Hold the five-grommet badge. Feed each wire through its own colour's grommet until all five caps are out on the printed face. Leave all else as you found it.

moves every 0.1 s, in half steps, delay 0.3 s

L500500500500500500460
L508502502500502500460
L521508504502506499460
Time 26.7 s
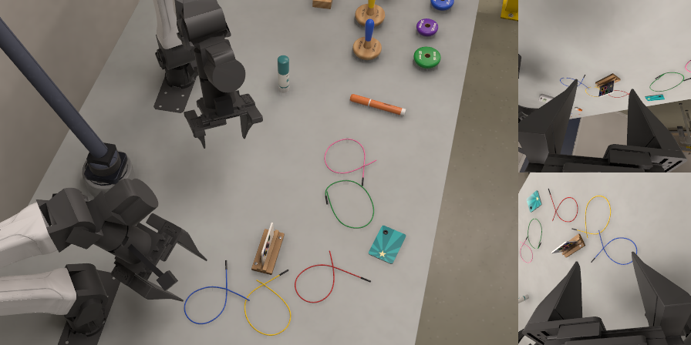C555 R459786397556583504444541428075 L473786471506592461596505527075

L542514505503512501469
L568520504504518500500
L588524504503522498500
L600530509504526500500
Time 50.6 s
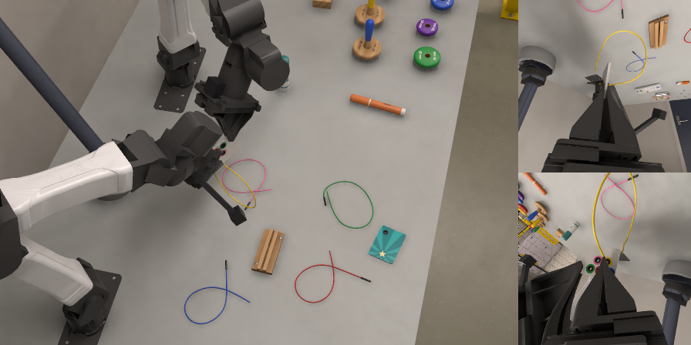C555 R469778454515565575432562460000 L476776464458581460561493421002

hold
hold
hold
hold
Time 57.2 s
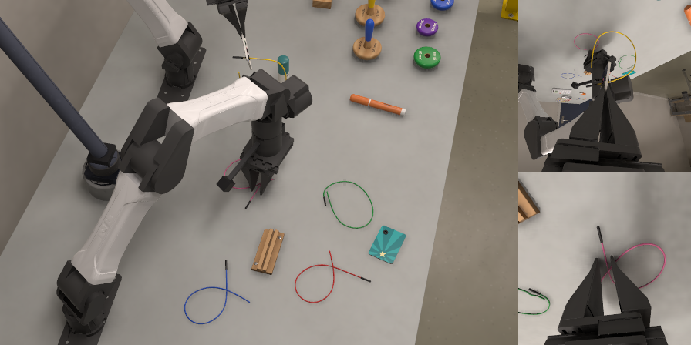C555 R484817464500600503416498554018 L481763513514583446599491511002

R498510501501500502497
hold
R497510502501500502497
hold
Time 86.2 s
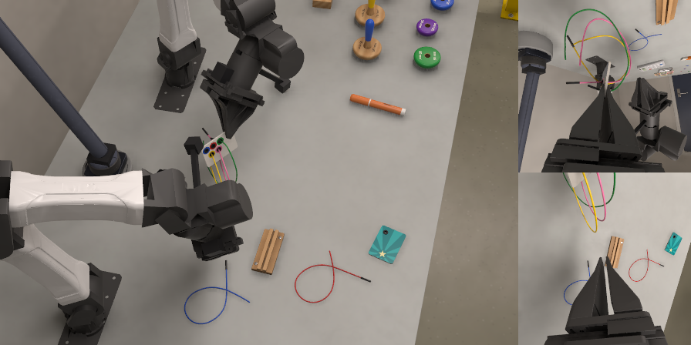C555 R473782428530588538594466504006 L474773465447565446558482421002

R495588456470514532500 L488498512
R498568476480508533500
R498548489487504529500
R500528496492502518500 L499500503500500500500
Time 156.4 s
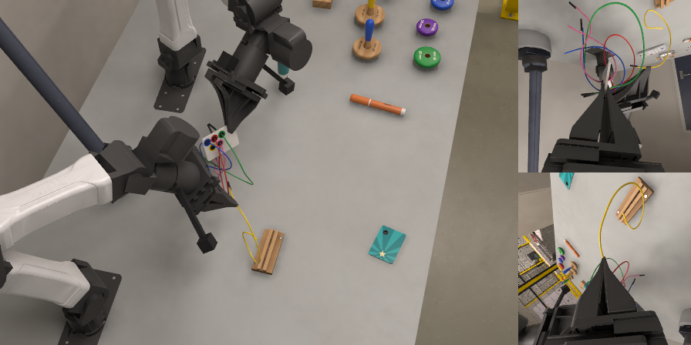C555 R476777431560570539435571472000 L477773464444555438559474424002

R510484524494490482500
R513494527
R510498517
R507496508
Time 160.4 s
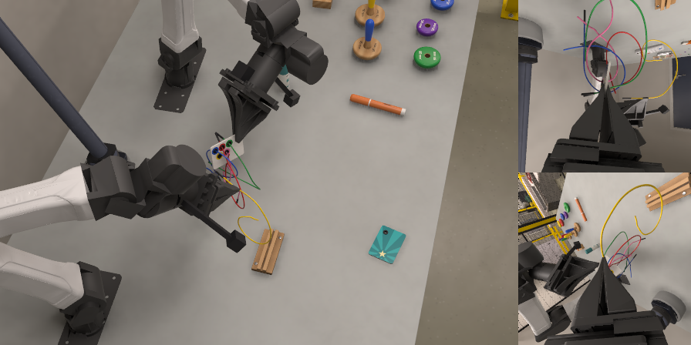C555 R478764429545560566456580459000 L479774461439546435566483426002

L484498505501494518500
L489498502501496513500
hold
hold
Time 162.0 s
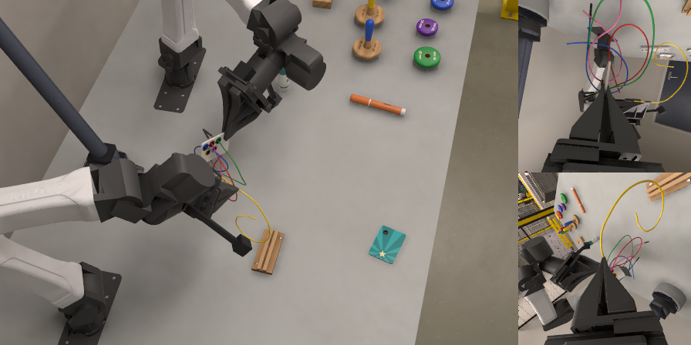C555 R478764429540558571454579461000 L474774463435535433572500430002

hold
R496508514
R496514525
R495522531
R497526534
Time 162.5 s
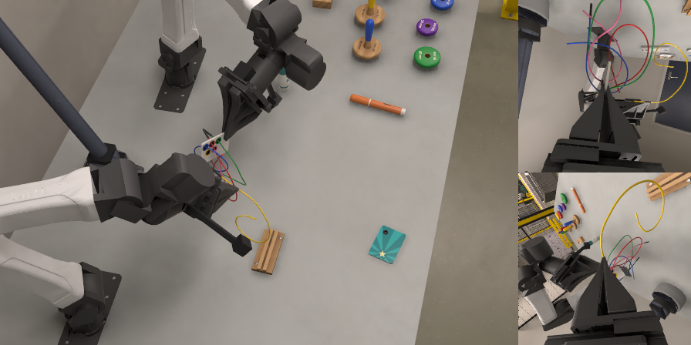C555 R478764429540558571454579461000 L474774463435535433572500430002

R499530538
R500528539
R498522536
R497516530
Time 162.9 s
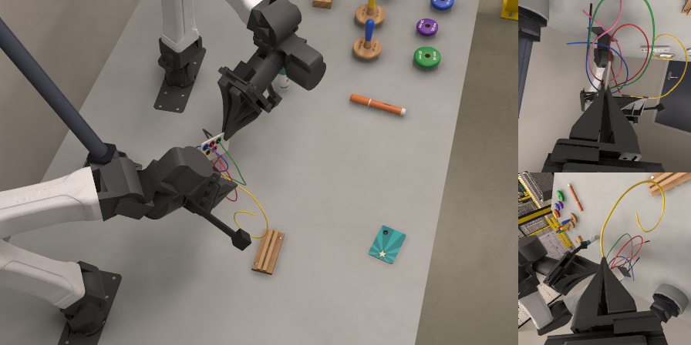C555 R477768434539559571453579460000 L474774463435535433572500430002

R495512524
R493508520
R496506514
hold
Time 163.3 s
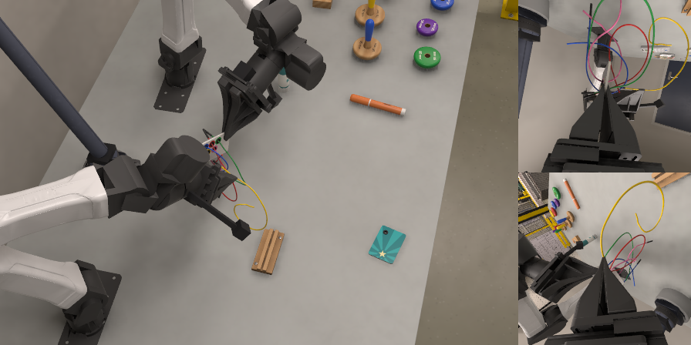C555 R476772441539559571454579460000 L474774463435535433572500430002

hold
hold
hold
hold
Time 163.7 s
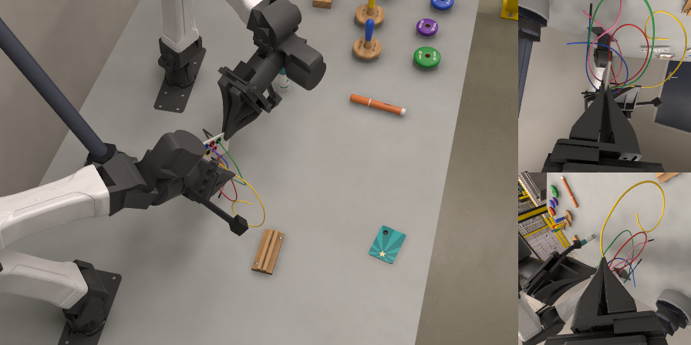C555 R475773444539559571454579460000 L474774463435535433572500430002

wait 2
R502498503
R501496509
R499496510
R499494510
hold
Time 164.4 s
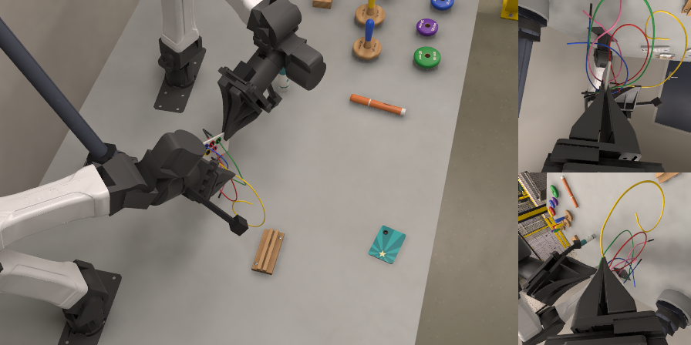C555 R475773444539559571454579460000 L474775463435535433572500430002

R503496505
R504496502
hold
hold
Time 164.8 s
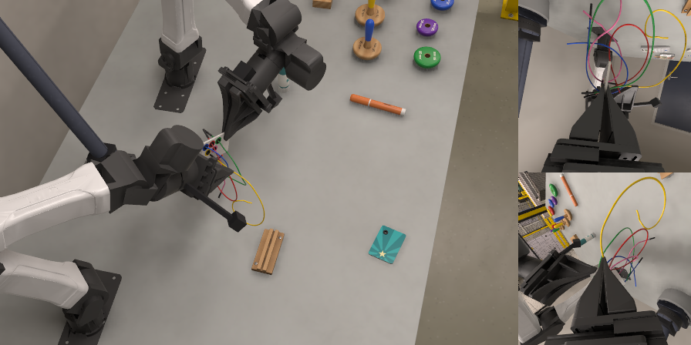C555 R474773446539559571453579460000 L474775463435535433572500430002

hold
R501494502
R500492500
R500494500
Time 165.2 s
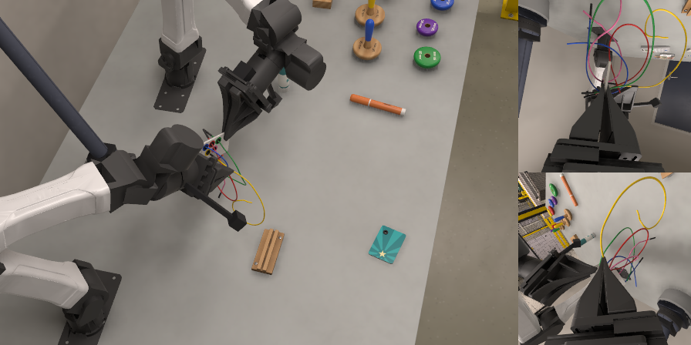C555 R474773446539559571453579460000 L474775463435535433572500430002

hold
hold
hold
R497498499
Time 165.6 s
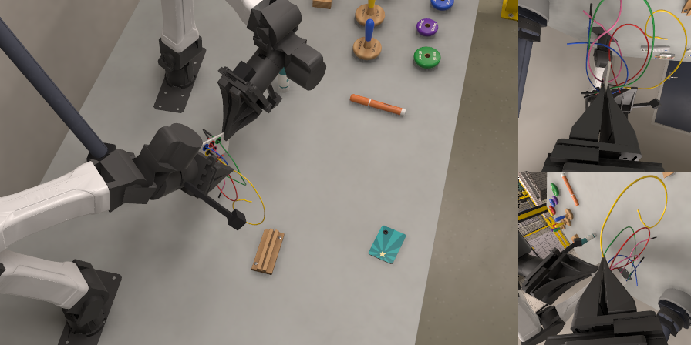C555 R474773446539559571454579460000 L474775463435535433572500430002

hold
R497498499
hold
hold
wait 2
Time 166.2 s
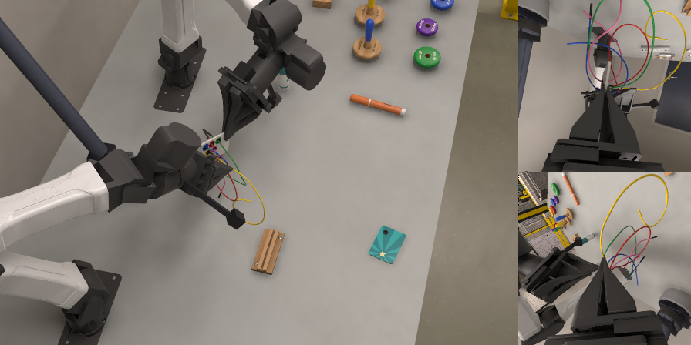C555 R474772446539558571454579460000 L474775463435535433572500430002

hold
R500502496
R500504496
hold
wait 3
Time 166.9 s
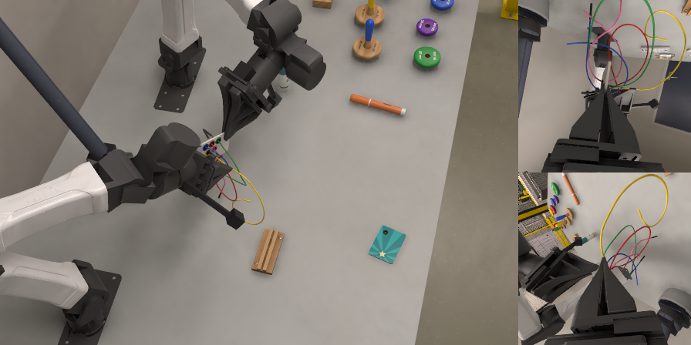C555 R474772446540558571454580461000 L474775463435535433572500430002

hold
hold
hold
hold
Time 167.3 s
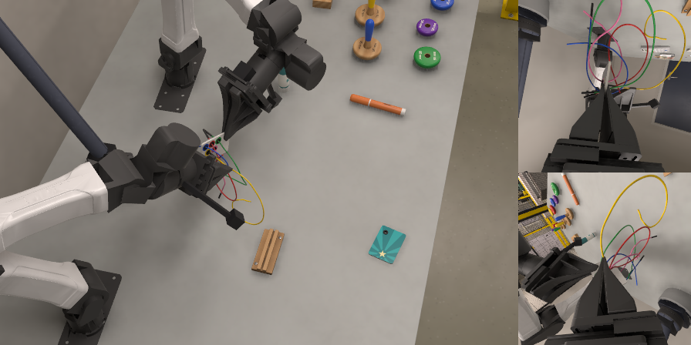C555 R474772446539558571454579460000 L474775463435535433572500430002

hold
R498502501
R495502503
R495502503
R494502506
R495502507
hold
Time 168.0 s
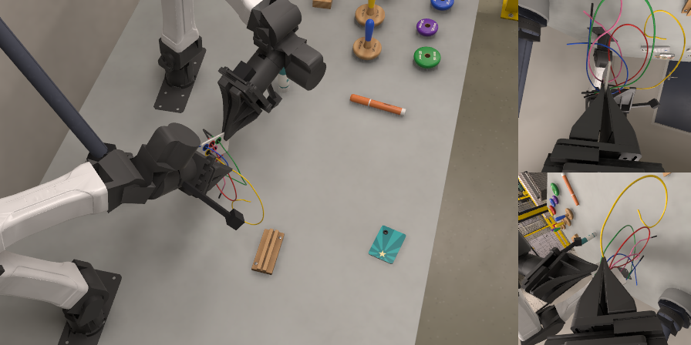C555 R473772446539558571454579460000 L474775463435535433572500430002

hold
hold
hold
R496498505
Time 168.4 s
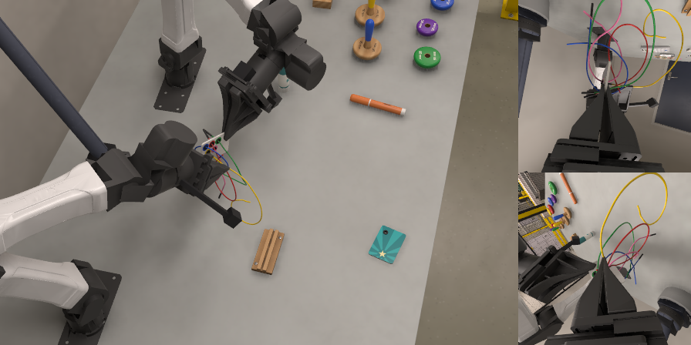C555 R472773447539559571453579460000 L474775463435535433572500430002

R491498508
R488500512503498501500
R488500514506492503500
R489500516509486507500
R485498518512482509500
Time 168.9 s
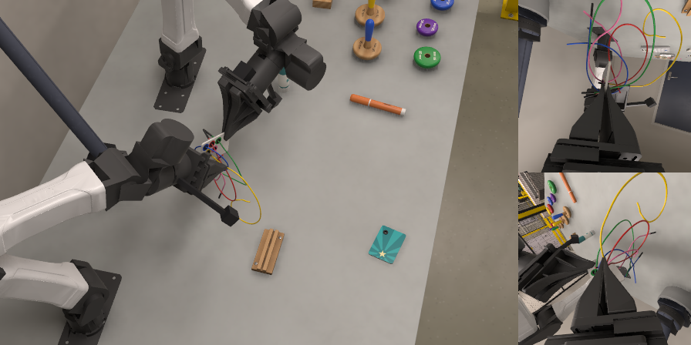C555 R471773448539559571453579460000 L474775463435535433572500430002

R485498518512480509500
R482500517512480509500
R485500514509484507500
R489500509506488506500
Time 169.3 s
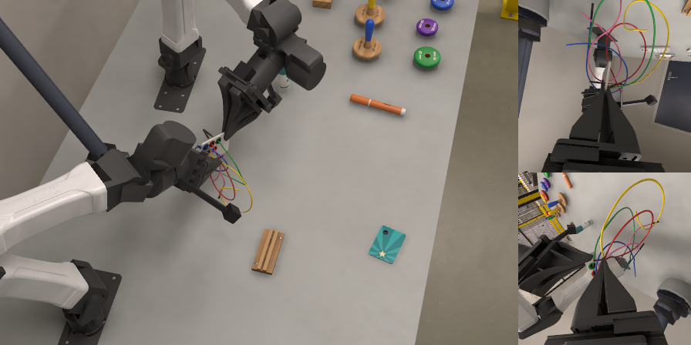C555 R469773451531557576453579460000 L474775463435535433572500430002

R493502504
hold
hold
hold
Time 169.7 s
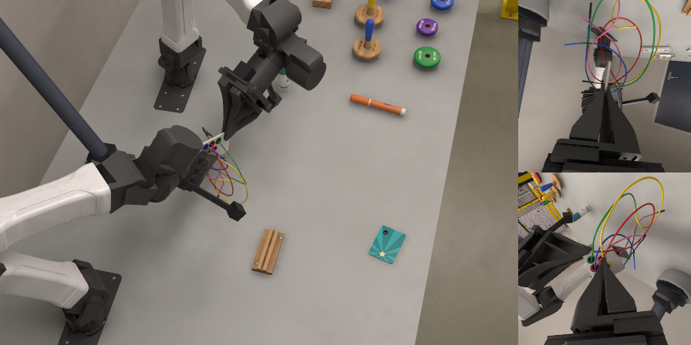C555 R467773453520553582453579461000 L474775463435535433572500430002

hold
hold
R497500502500498500510
hold
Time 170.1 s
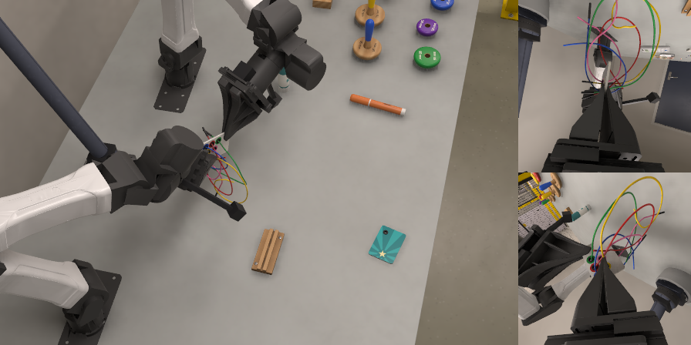C555 R466773453520553583453579461000 L474775463435535433572500430002

hold
hold
hold
R496496493
